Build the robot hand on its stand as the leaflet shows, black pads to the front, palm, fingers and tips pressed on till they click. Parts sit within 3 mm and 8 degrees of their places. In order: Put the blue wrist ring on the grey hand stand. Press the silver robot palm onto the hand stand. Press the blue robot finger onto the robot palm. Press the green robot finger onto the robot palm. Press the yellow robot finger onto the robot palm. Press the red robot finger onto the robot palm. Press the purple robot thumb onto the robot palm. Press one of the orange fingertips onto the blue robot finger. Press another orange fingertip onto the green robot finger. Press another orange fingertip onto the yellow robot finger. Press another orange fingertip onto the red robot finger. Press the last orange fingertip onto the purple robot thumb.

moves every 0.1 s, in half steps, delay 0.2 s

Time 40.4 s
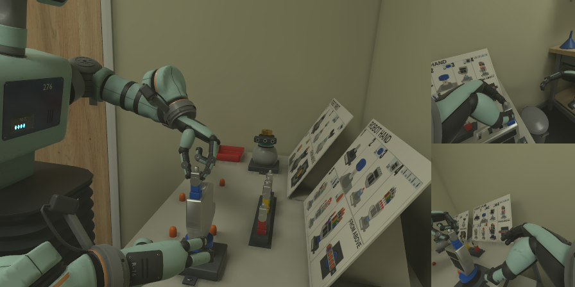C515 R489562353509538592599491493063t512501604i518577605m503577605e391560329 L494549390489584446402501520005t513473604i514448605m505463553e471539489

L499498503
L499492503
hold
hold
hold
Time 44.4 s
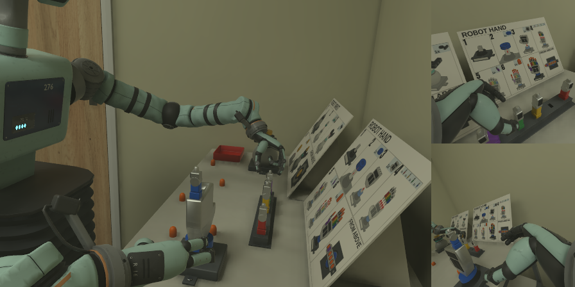C515 R489562353509538592599491493063t512501604i518577605m503577605e391560329 L540573465485584447404500527028t513489604i513433605m505463562e463549535

hold
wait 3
L497498499
hold
hold
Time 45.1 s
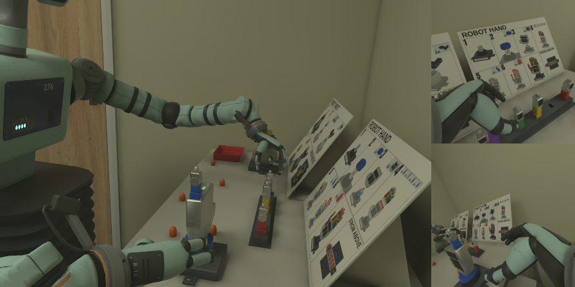C515 R489562353509538592599491493063t512501604i518577605m503577605e391560329 L540573465485584447404500526028t513489604i513433605m505463562e463549535

L498496501
hold
L497498499t500497500i500503500
L496512491502498499500t500495500i500505500
L493524481502496499500t500495500
L492526479t500495500i500505500
L492522484t500496500i500505500
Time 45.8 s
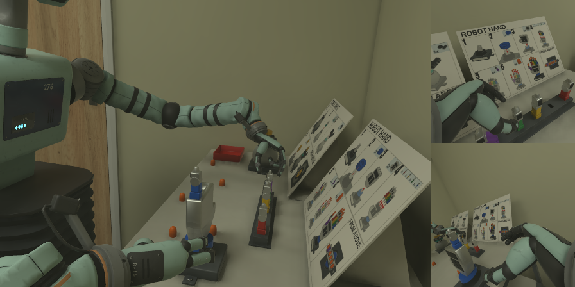C515 R489562353509538592599491493063t512501604i518577605m503577605e391560329 L540575463486584448403500525023t513486604i513437605m505463562e463551533

L494512492t500496500
L496502497t500496500i500505500
Lt500496500i500505500
Lt500496500i500505500
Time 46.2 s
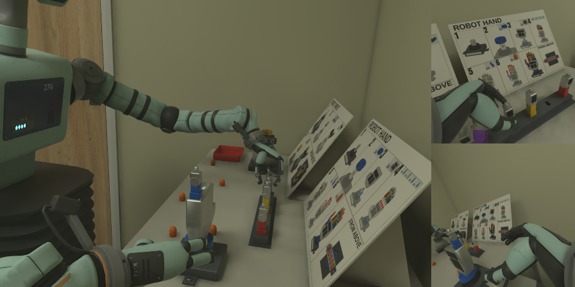C515 R489562353509538592599491493063t512501604i518577605m503577605e391560329 L539579460487584448403500525015t513480604i513442605m505463562e462553532

Lt500496500i500505500
Lt500496500i500505500
Lt500496500i500505500
Lt500498499i500503499
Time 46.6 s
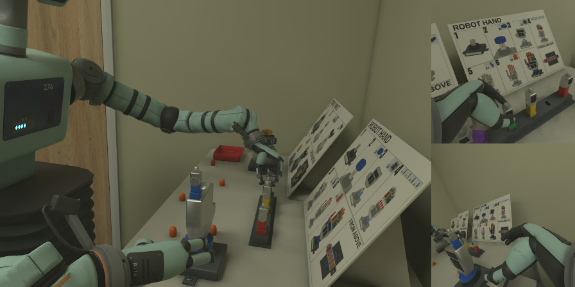C515 R489562353509538592599491493063t512501604i518577605m503577605e391560329 L539579460487584448403500525009t513477604i513447606m505463562e462553532

L498494501t500494498i501506497m500500499
L498476501t500491498i501509497m500500497
L495456503i501508498
L483450502t501491498i501508498m500500497
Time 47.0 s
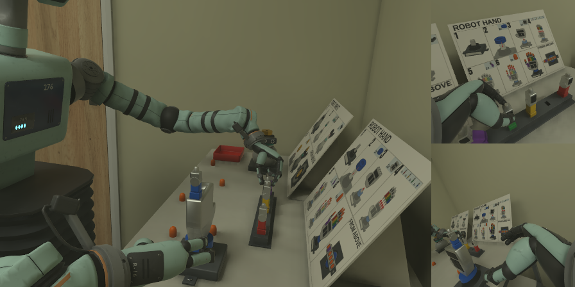C515 R489562353509538592599491493063t512501604i518577605m503577605e391560329 L539578460487584448403500525007t513476604i513449605m505463561e463552532

L467452496m500500497
L449450482
L436448464500498500500
L440448444m500500497
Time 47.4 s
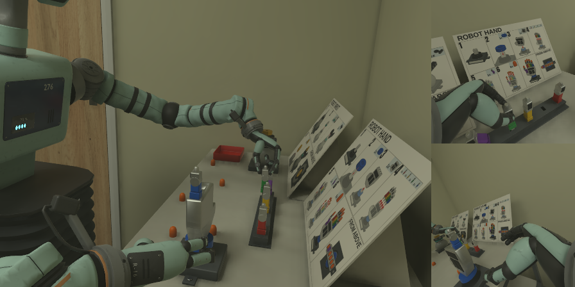C515 R489562353509538592599491493063t512501604i518577605m503577605e391560329 L534569459487584448403500524007t513475604i513449605m505463558e463548537

L448448429
L457448419
L464450415498500501500m500500498e530486437
L467452414
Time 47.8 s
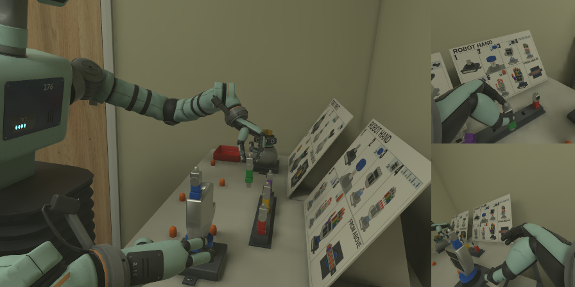C515 R489562353509538592599491493063t512501604i518577605m503577605e391560329 L522558446488584448403500523007t513475604i513449605m505463555e466545532

L467452414
L466452414
L464454415
L464456415
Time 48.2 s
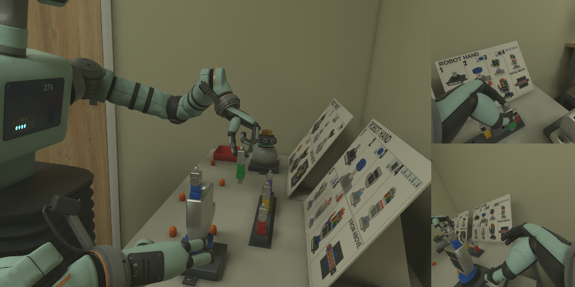C515 R489562353509538592599491493063t512501604i518577605m503577605e391560329 L516548426488584447403500523007t513475604i513449605m505463553e472540517

L461460414500498500500
L460466417
L460474422
L460488444498500501500
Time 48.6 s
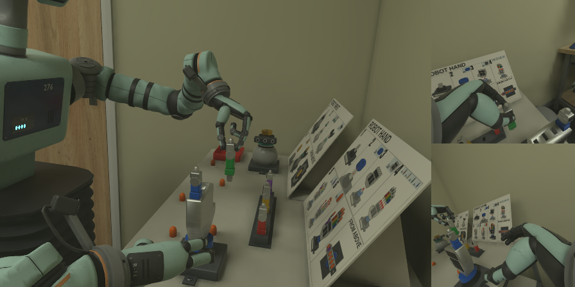C515 R489562353509538592599491493063t512501604i518577605m503577605e391560329 L507539405488584448403499522007t513475604i513449605m505463553e475533500

L458500469
L456508488
L460512499
L474508501
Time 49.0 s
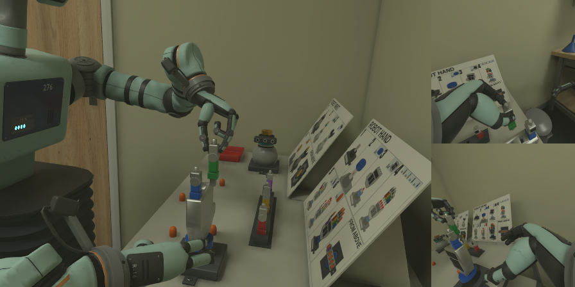C515 R489562353509537592599491493063t512501604i518577605m503577605e391560329 L499539396487584447402499522007t513475604i513449605m505463553e474532493

hold
hold
hold
hold
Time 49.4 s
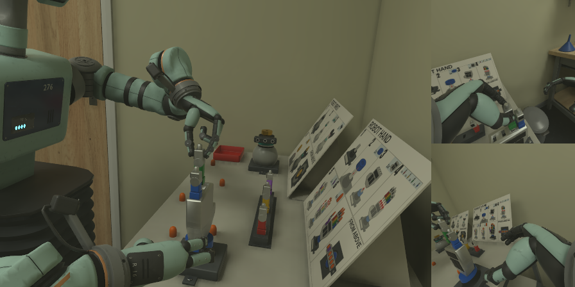C515 R489562353509538592599491493063t512501604i518577605m503577605e391560329 L495541395487584447402499522007t513475604i513449605m505463553e474533493

L497496504
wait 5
L498496505
hold
hold
hold
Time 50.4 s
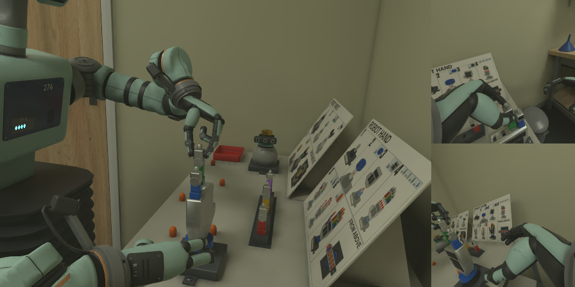C515 R489562353509538592599491493063t512501604i518577605m503577605e391560329 L495541395487584447403499522007t513475604i513449605m505463553e474533493

L499498503
L502500504503498501500
L502504504
L499506503500500500500
hold
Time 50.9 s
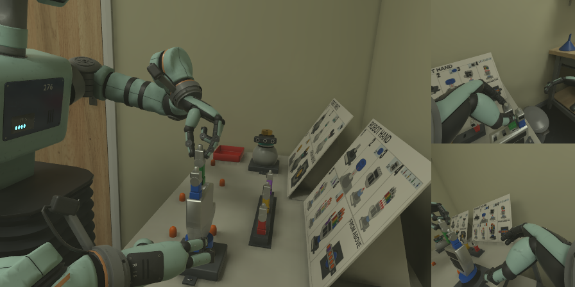C515 R489562353509538592599491493063t512501604i518577605m503577605e391560329 L496541396487585448402499521007t513475604i513449605m505463553e474533493

hold
hold
L498502501
hold
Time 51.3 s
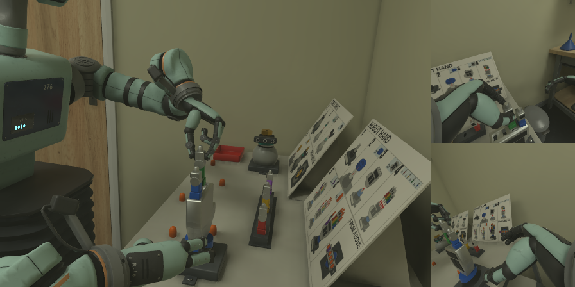C515 R489562353509538592599491493063t512501604i518577605m503577605e391560329 L496542396487584448402499522007t513475604i513449605m505463553e474534493

hold
hold
L499494503
L499488503
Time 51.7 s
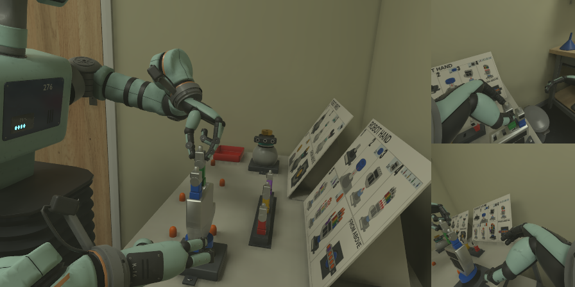C515 R489562353509538592599491493063t512501604i518577605m503577605e391560329 L496542396487584448402499522007t514475604i513449605m505463553e474534493

L499488503498502501500
L496492502496504502500
L496498502496502502500
L497502504
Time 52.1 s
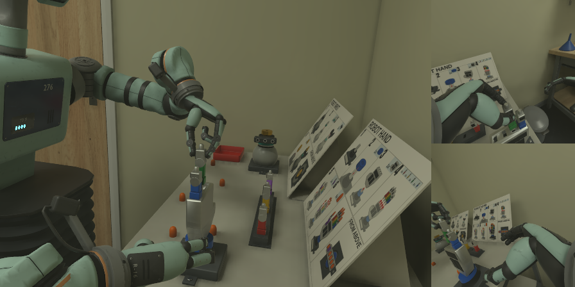C515 R489562353509538592599491493063t512501604i518577605m503577605e391560329 L496540395486584447403498523007t513475604i513449605m505463553e474533493

L497506504
L499508503
L499506503
hold
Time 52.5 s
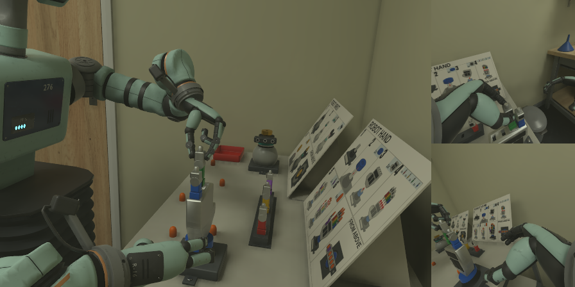C515 R489562353509538592599491493063t512501604i518577605m503577605e391560329 L496542395486583446403498523007t513475604i513449605m505463553e473535493

hold
hold
hold
L496506502t501485495i503515494
L496514502t502476490i505524489
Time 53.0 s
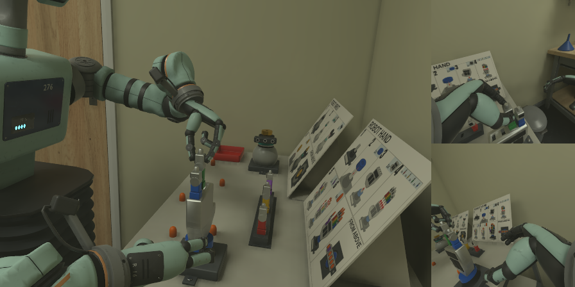C515 R489562353509538592599491493063t512501604i518577605m503577605e391560329 L496543395486583446403498523007t513475604i513449605m505463553e473535494

L499516503t502472488i505527486
L499512503t503472488i505528486m500499500
L497508504
Lm500499499
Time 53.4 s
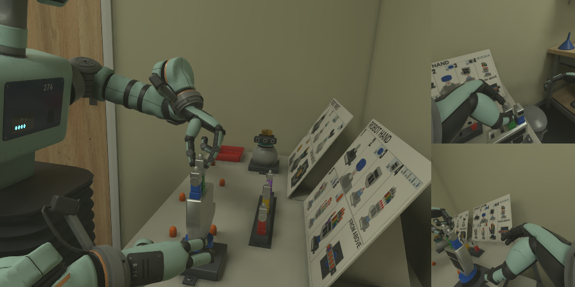C515 R489562353509538592599491493063t512501604i518577605m503577605e391560329 L495546395486583446403498523005t513474604i514449605m505462553e473537494

hold
hold
L498498501
L498492501
hold
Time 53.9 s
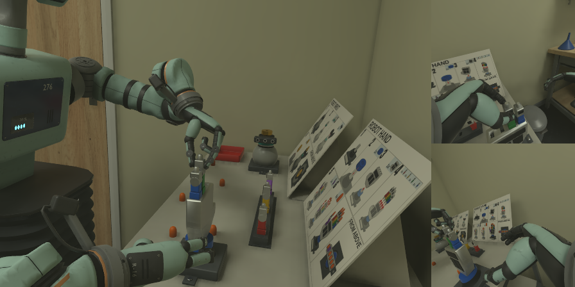C515 R489562353509538592599491493063t512501604i518577605m503577605e391560329 L495546395486583446403498523006t514474604i514450605m505462552e473537494

L499494503
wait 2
L497496504t501485495i502515494
L497498504t501500500i500501500
Lt500501500i500499500
Lt500501500i500499500
